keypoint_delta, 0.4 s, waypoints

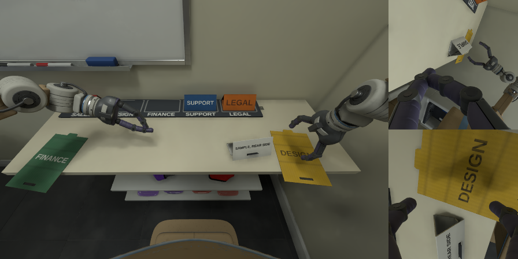R 355 399 282, 2 96 29, 8 28 -96, 97, tips 0 -57 146, 0 56 147. L -151 346 325, 91 41 2, 38 -86 35, 0, tips 0 -25 137, 0 -33 156. Base. Head 0 50. Camera 1240, 0 77 64, 100 0 0

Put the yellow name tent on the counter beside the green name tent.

R499509464423436524438479610t500511500i500481500 L499501500502495502499503499t500493494i500513498 B500499500 E500500
